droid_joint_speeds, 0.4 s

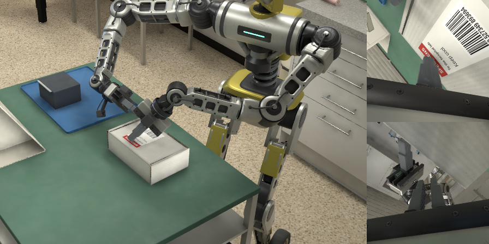R joints 58 78 -96 92 10 59 -3, 405 -261 113, 31 95 -8, -61 13 -78, 12. L joints 59 -10 -66 67 43 -62 73, 504 -214 91, 34 -54 -77, 0 82 -57, 0. Torso joints 398. Base. Camera 1665 573 1093, -74 -39 -56, -49 87 4

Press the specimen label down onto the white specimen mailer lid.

[0.29, 0.23, 0.11, -0.37, -0.72, 0.31, 0.70, 0.89, -0.17, 0.20, -0.07, 0.53, -0.17, -0.18, 0.26, 1.00, 0.001, 0.000, 0.000, 0.000]
